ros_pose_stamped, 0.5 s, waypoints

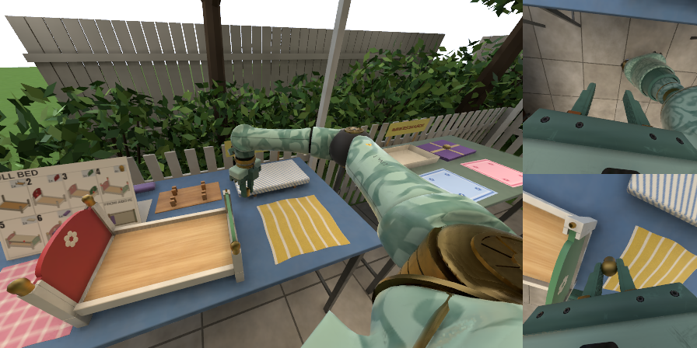R 551 -321 974, 0 0 -100, 24 -97 0, 25. L 338 333 1102, -1 1 -100, -48 -88 0, 50. Base. Head -39 35. Camera 134 -55 1395, 64 -51 -57, -62 -78 0
right_pose: {position: {x: 0.5508, y: -0.3208, z: 0.9739}, orientation: {x: 0.993, y: 0.119, z: 0.001, w: 0.001}}
right_gripper: {position: 0.0245}
left_pose: {position: {x: 0.3378, y: 0.3331, z: 1.1023}, orientation: {x: -0.969, y: 0.245, z: 0.005, w: 0.002}}
left_gripper: {position: 0.0501}
base: {forward: 0.0000, left: 0.0000, turn_left: 0.000}
head: {pan: -0.674, tilt: 0.608}

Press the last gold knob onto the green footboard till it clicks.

right_pose: {position: {x: 0.6055, y: -0.2783, z: 1.0144}, orientation: {x: 0.990, y: -0.142, z: -0.002, w: 0.002}}
right_gripper: {position: 0.0000}
left_pose: {position: {x: 0.3376, y: 0.3333, z: 1.1025}, orientation: {x: -0.969, y: 0.245, z: 0.004, w: 0.002}}
base: {forward: -0.0001, left: 0.0000, turn_left: 0.000}
